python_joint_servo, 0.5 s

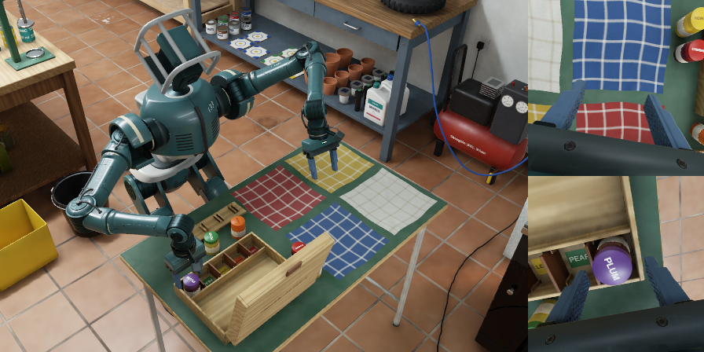R joints 83 58 -78 93 -93 96 -146, 485 -329 87, 0 1 -100, 1 -100 -1, 66. L joints 131 41 -121 98 -74 68 -141, 528 198 216, 34 -6 -94, -19 -98 0, 70. Torso joints 265. Base. Camera 1367 -840 1333, -56 51 -65, 68 73 0
right.servo_j([1.445, 1.020, -1.353, 1.629, -1.622, 1.680, -2.548])
right.gripper.move(0.066)
left.servo_j([2.281, 0.717, -2.119, 1.718, -1.286, 1.194, -2.455])
left.gripper.move(0.070)
torso.move(0.265)
base.move(0.000, 0.000, 0.000)

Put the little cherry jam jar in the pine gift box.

right.servo_j([1.507, 1.054, -1.318, 1.685, -1.579, 1.770, -2.486])
left.servo_j([2.190, 0.511, -2.095, 1.627, -1.287, 1.122, -2.368])
torso.move(0.264)
